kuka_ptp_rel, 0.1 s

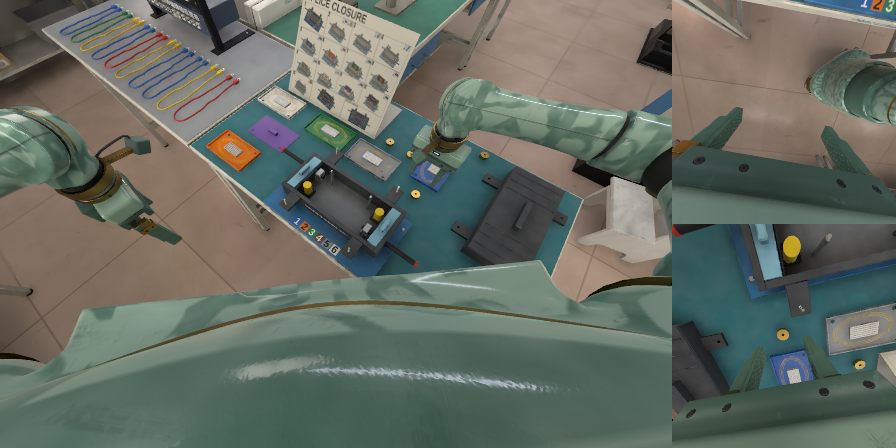R joints 66 54 -80 106 100 -98 -54, 429 -269 131, 1 1 -100, 70 72 1, 54. L joints 48 76 -55 129 110 -107 35, 334 335 200, 0 -1 -100, -76 -65 0, 110. Torso joints 401. Base. Camera 104 -6 615, 40 -4 -92, -10 -99 0

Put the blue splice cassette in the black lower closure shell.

R: PTP_REL {A1 0.25, A2 -0.33, A3 1.02, A4 -4.79, A5 0.86, A6 0.30, A7 -4.78}
